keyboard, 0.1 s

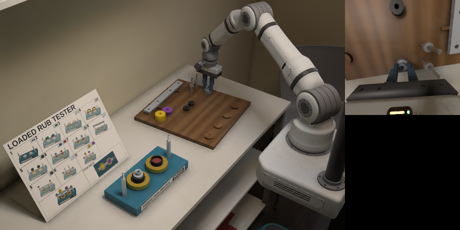R 176 1154 1831, 0 100 0, -81 0 59, 23. Base. Camera 1203, 0 58 81, 100 -1 0

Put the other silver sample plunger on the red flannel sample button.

> x11
